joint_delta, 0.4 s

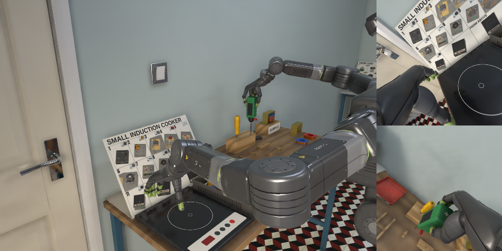R joints 101 42 -88 74 80 -65 27, 639 -250 271, -1 3 -100, 99 14 -1, 36, tips 15 20 124, 24 71 125, 7 72 125, -10 43 56, -22 42 51. L joints 54 87 -60 104 72 -47 23, 454 470 134, 0 0 -100, -100 -1 0, 96, tips 15 12 123, 21 -106 124, 4 -106 125, -13 -107 122, -28 -104 102. Torso joints 285. Base. Camera -135 940 627, 69 -65 -32, -69 -72 -2

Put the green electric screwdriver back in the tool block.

R486412523234519515375485t504535488i498482495m498483493r500499500l501500500 L500502500501501501500500
